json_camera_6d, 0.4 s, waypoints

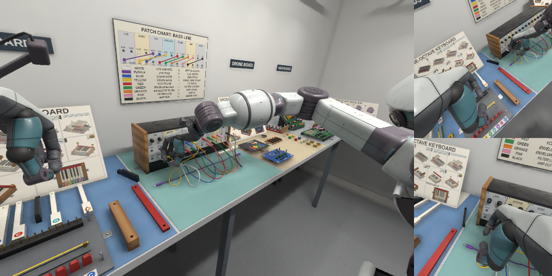R -151 102 720, -31 95 11, -64 -29 71, 8, tips 24 38 134, 26 79 136, 9 55 92. L -289 73 343, 18 95 25, 44 15 -88, 8, tips 24 -38 133, 26 -78 135, 9 -54 93. Base. Camera 450, 7 -93 -36
{"right": {"position": [-0.151, 0.102, 0.720], "rotation": [-0.707, -0.151, -0.691, -0.638, -0.286, 0.715], "gripper": 0.008, "thumb": [0.024, 0.038, 0.134], "index": [0.026, 0.079, 0.136], "middle": [0.009, 0.055, 0.092]}, "left": {"position": [-0.289, 0.073, 0.343], "rotation": [0.879, -0.269, 0.394, 0.443, 0.154, -0.883], "gripper": 0.008, "thumb": [0.024, -0.038, 0.133], "index": [0.026, -0.078, 0.135], "middle": [0.009, -0.054, 0.093]}, "base": [0.000, 0.000, 0.000]}

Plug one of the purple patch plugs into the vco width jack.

{"right": {"position": [-0.172, 0.125, 0.711], "rotation": [-0.717, -0.152, -0.680, -0.628, -0.284, 0.725], "gripper": 0.008, "thumb": [0.024, 0.038, 0.134], "index": [0.026, 0.078, 0.136], "middle": [0.009, 0.055, 0.092]}, "left": {"position": [-0.290, 0.073, 0.343], "rotation": [0.879, -0.270, 0.394, 0.444, 0.154, -0.883], "gripper": 0.008, "thumb": [0.024, -0.038, 0.133], "index": [0.026, -0.079, 0.135], "middle": [0.009, -0.054, 0.093]}, "base": [0.000, 0.000, 0.000]}
